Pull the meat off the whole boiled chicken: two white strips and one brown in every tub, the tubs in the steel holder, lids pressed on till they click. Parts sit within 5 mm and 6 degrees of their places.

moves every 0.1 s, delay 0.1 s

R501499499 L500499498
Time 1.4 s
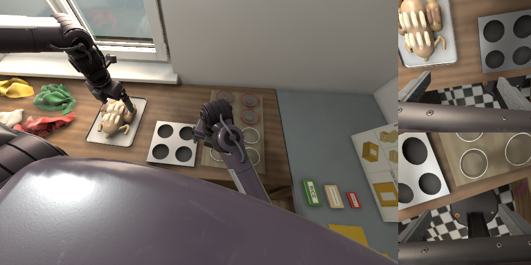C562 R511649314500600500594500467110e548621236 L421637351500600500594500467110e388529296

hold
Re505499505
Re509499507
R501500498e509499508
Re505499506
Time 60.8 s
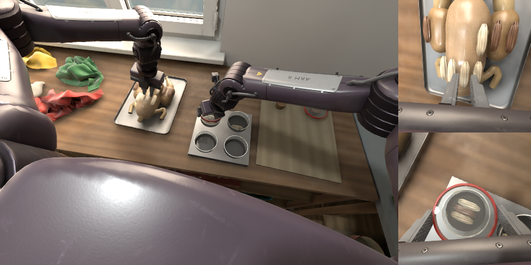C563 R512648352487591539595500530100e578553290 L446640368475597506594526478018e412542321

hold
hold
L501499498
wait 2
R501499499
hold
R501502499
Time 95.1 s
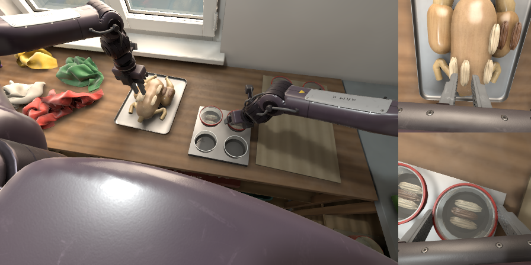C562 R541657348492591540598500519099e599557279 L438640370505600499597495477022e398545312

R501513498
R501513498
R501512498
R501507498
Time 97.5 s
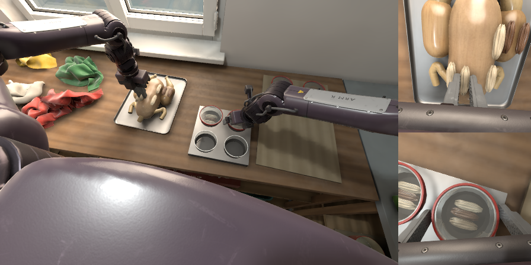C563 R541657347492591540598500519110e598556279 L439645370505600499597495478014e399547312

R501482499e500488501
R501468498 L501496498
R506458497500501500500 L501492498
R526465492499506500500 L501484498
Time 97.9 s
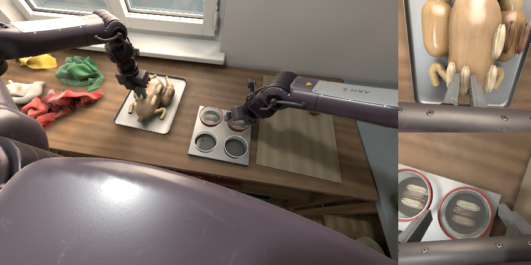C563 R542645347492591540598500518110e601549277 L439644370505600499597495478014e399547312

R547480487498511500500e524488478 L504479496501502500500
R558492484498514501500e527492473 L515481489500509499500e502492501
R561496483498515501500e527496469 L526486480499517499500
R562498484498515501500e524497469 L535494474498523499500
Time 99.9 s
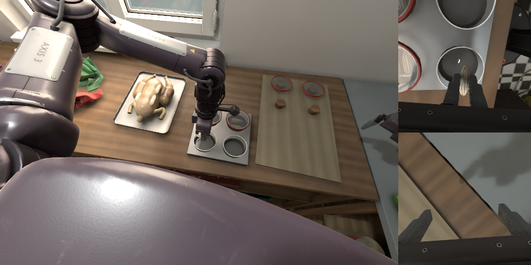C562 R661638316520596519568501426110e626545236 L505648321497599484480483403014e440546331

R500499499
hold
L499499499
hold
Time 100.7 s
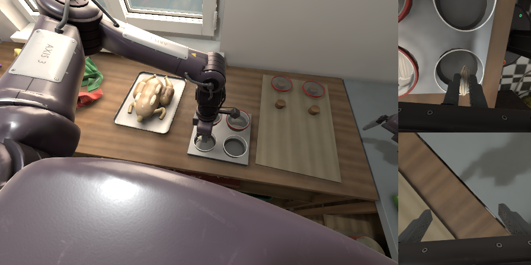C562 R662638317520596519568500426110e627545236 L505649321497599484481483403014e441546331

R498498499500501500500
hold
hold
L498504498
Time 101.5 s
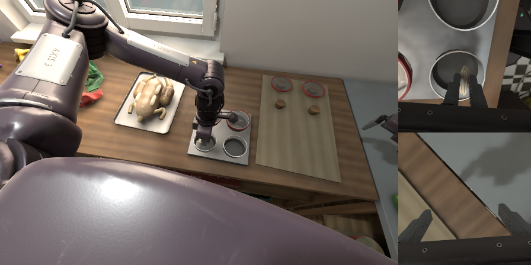C562 R662638317520596519567500426110e627545236 L504657319497599483481483403014e442550331

L499518497
L499511499
L499507499500500500510
L499503499500500500504
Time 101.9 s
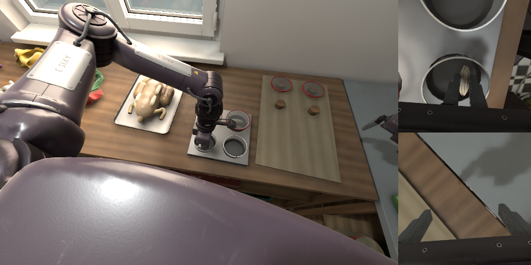C562 R662638317520596519567500426110e627545236 L504662319496599483481483403014e444554331

L499501499
hold
L498500499
hold
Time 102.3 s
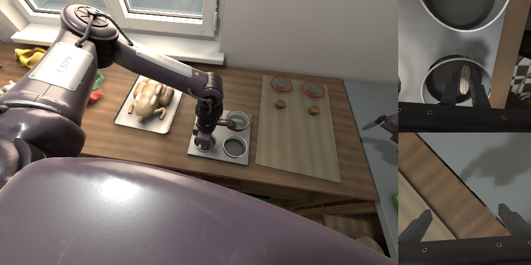C562 R662638317520596519567500426110e627545236 L504663319496599483481483403018e444554331

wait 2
L499498499
L499492500
L499483500
L499469501
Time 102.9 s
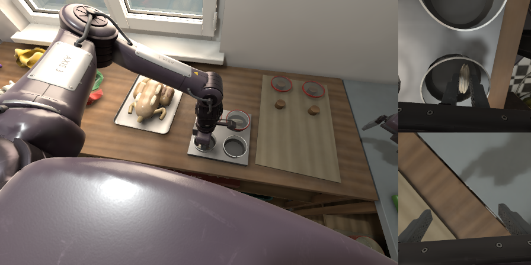C563 R662638317520596519567500426110e627545236 L504661318496598483481483403018e443552331

L496459503500499500503e490475500
L485464511500491500500
L472475519499483500500
L461485526499478499500
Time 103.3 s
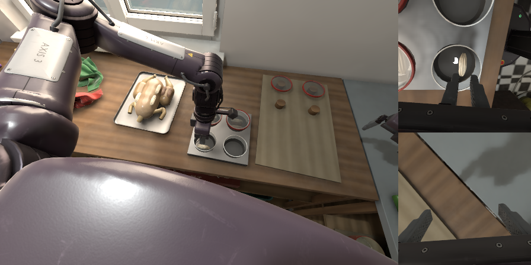C562 R662638317520596519567500426110e626545236 L500645322498599483490483402018e432544330

L456492530499475499500
L455494531499474500500
L456493530500474500500e462499482
L456493530500474500500e467498482
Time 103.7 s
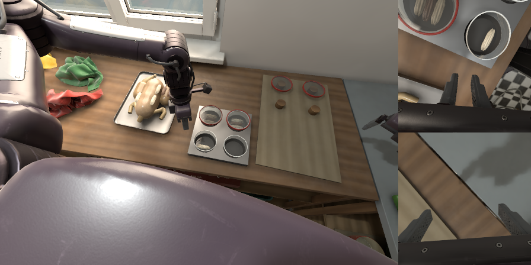C563 R662638317520596519567500426110e627545236 L482641335506598483526482405021e412543322

L455493531499473500500e471499482
L455494531499473500500
R499500499 L455496531500474500500
L456496531500474499500
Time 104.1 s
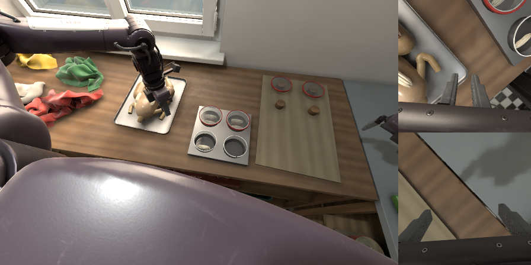C562 R662638317520596519567500426110e627545236 L462639349513598485562481424021e399544313

L456497531500474499500
L455497531500474500500
L456497530500474500500
L461500528499475500500e500499500
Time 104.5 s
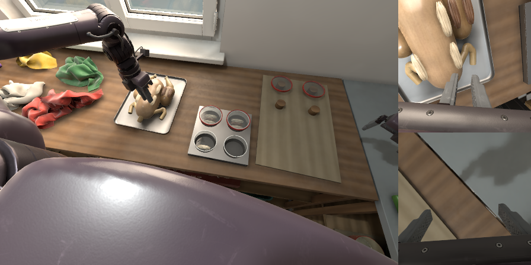C562 R662638317520596519567500426110e627545236 L443638363519598491586479454021e394546308

L467504524499478500500
L481509515500487500500
L493513505
L499508501
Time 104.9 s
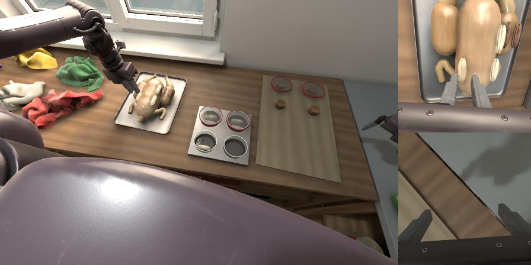C563 R662638317521596519567500426110e627545236 L432641372521598495595479478021e395547309

hold
hold
L500499498
L500500498
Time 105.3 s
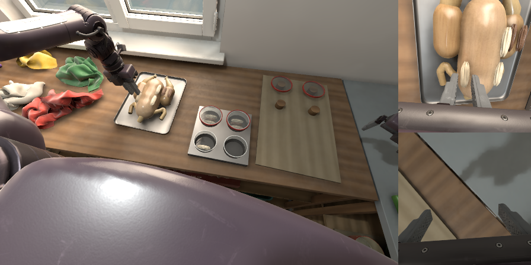C563 R662638317520596519567500426110e627545236 L431643372521598495595479478021e395547309

L502505498
L503509497
L503511497
L502510497
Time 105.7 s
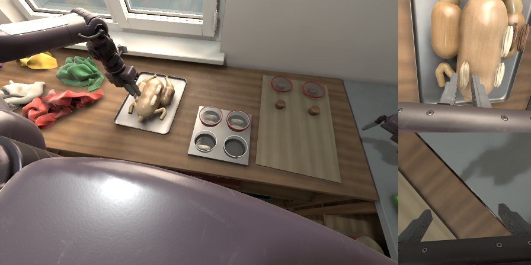C563 R662638317520596519567500426110e627545236 L432645371521598495595479478021e395548310

L501508498
L501505499501500500488
L501502499
hold
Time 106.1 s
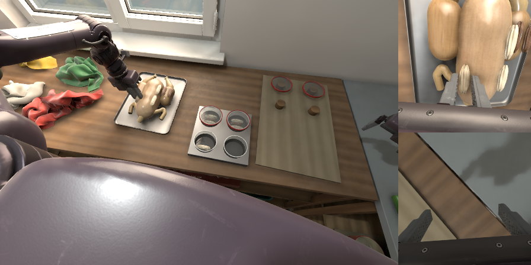C562 R662638317521596519567500426110e627545236 L433649371521598496595479478021e395549310

hold
L500501499
hold
hold
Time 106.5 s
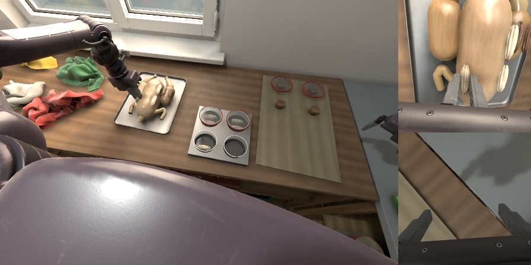C562 R662638317520596519567500426110e627545237 L433649371521598496595479478014e395549310

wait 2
L500499499
L500494499
L500485498
L502475497500501500500
L515474490500506500500
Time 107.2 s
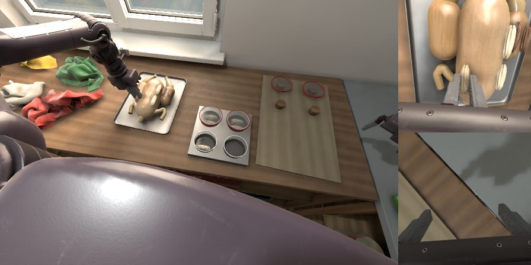C563 R662639316520596519567500426110e627545236 L433646371520598496595479478014e395548309

L530478482500513500500
L543488475500519501500e509492509
L551497472500522501500e515492515
L554501469500523500500
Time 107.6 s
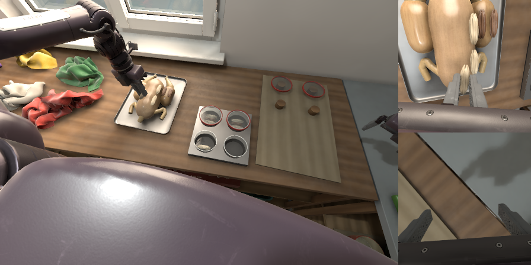C562 R662638317521596519567500426110e627545237 L445637365519598493590480461014e395545309

L553502469500523500500
L553503469501523500500
L553504469501523500500
L552504469500523500500e537497523
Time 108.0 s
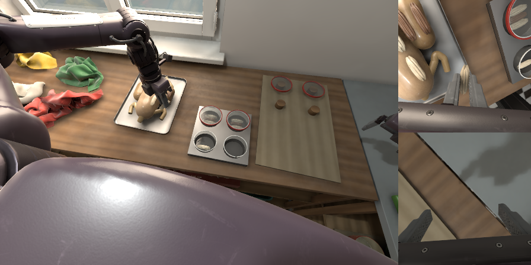C563 R662639317520596519567500426110e627545236 L469638352514598487571481432014e404544317

L552505469500524500500e544498523
L553505470500524500500e548500522
L553504470500523500500e553501519
L552505470501523500500e556501515
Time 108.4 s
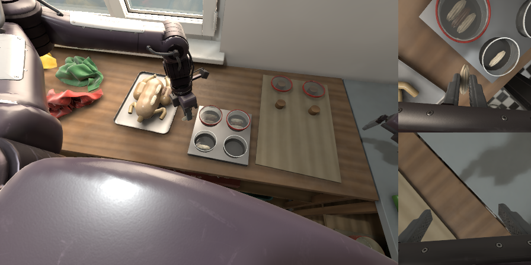C563 R662638317520596519567500426110e627545236 L492640339508598484542482411014e421544326

L551505471501523500500e557502511
L551505470500523500500e561502506
L551505471500523500500
L549506473501523500500
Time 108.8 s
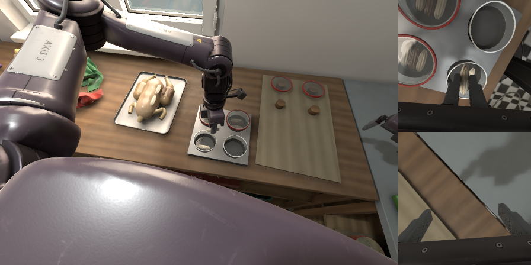C563 R662638316520596519567500426110e627545236 L515643326501598482509482402014e446544331

L542508475501521499500
L527510482501513499500
L512512490
L502508496
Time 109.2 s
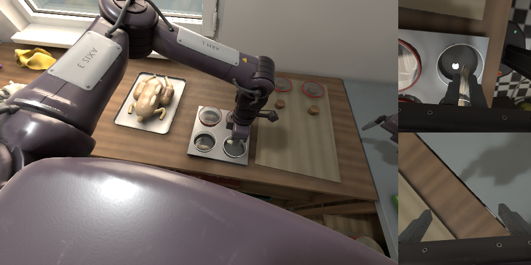C562 R661639317520596519567500426110e626545236 L533647316496599483481483403014e467547329

hold
hold
hold
L499504498
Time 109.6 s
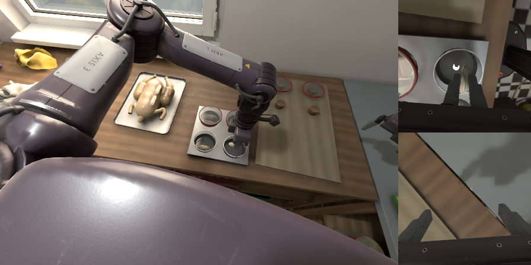C562 R662638317520596519567500426110e627545236 L534649315497599484480483403014e469548328

L499511497
L498518495
L498523495
L498521496e507510497
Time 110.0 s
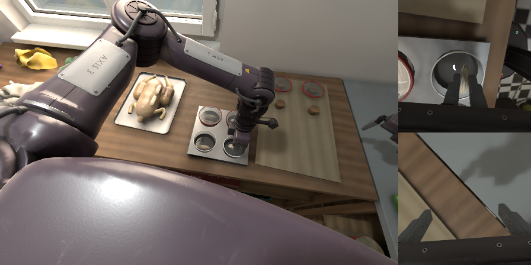C562 R662639317520596519567500426110e626545236 L534654314496599484481483403014e470551328

L498517497
L499511498
L499507499500500500510
L498503499500500500504
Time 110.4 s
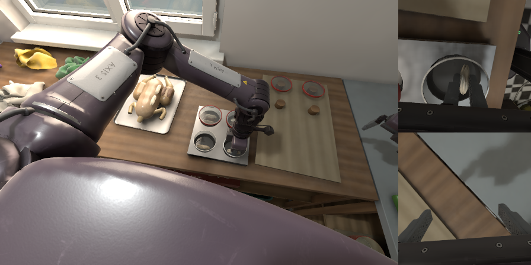C562 R662638317520596519567500426110e626545236 L534662313497599484481483403014e472555327

L498501499
hold
hold
hold
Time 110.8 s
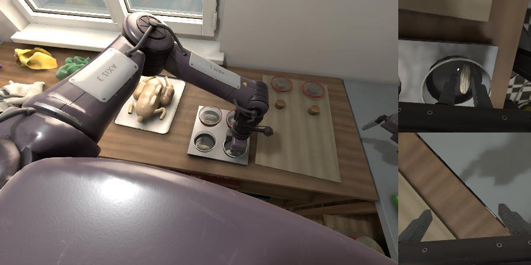C562 R662638317520596519567500426110e627545236 L534663313496599484481483403024e472556327

hold
hold
L499498499
L499491500
L499482500
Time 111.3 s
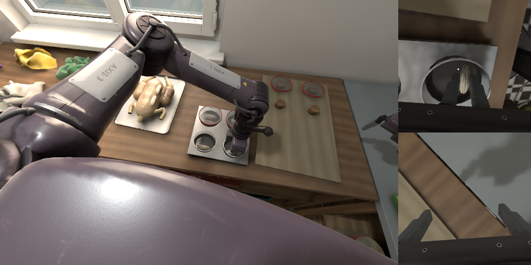C562 R662638317520596519567500426110e626545236 L534661313496599484481483403018e472555327

L498468501
L495458505500498500503
L483465516502491501500
L469479527504483503500e471485507
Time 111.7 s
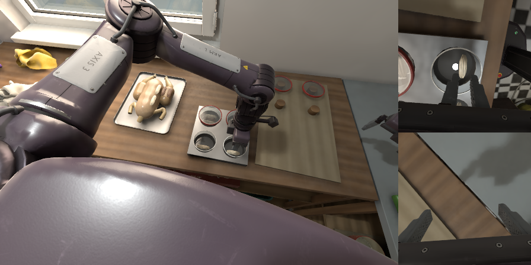C562 R661638317520596519567500426110e626545237 L531647316497599485486485402021e465547330

L459489536505477504500e464490507
L454493540505475504500e461494505
L452495541506474504500e463494502
L453495540506474504500
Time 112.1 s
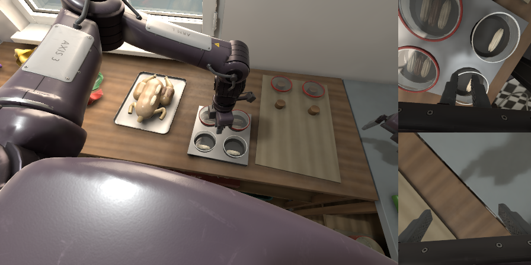C563 R662638317520596519567500426110e627545236 L515643331496599490518491402021e452544331

L453495540506474504500
L453494541507474504500
L453495540506475504500e474495496
L452495540506475504500e483490496
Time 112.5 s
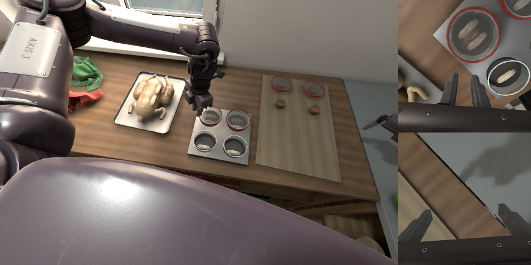C562 R662638317520596519567500426110e627545236 L494641349493600498555502417021e436542330

L452495540506474504500e486490496
L453494540507474504500e489496497
L453494540507475504500e489500497
L452495539506475504500e495502499
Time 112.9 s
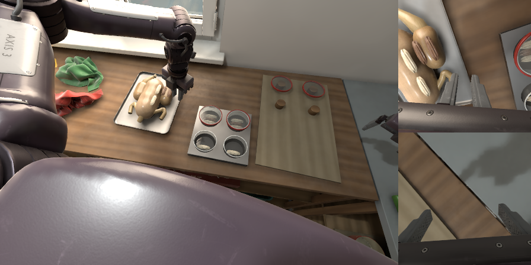C563 R662638317520596519567500426110e627545236 L471639369486599503585514449021e427538328

L455498536506476504500
L462502531506479503500
L474509519503487502500
L487512508
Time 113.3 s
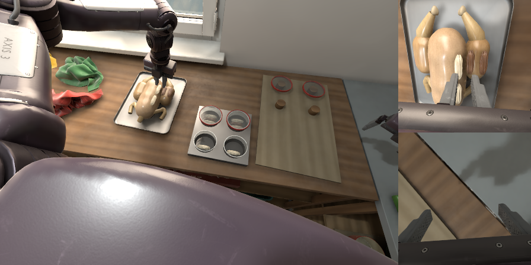C563 R662638316520596519567500426110e627545236 L456639381480598505595520477021e425540327

L496508502
hold
L499499499501500500500
hold
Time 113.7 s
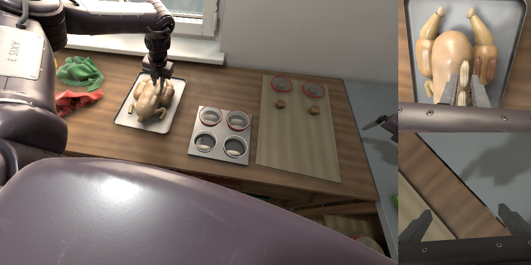C563 R662638316520596519567500426110e627545236 L454642383480598505595521478021e426542328

hold
L499505499
L498510498
L497512499
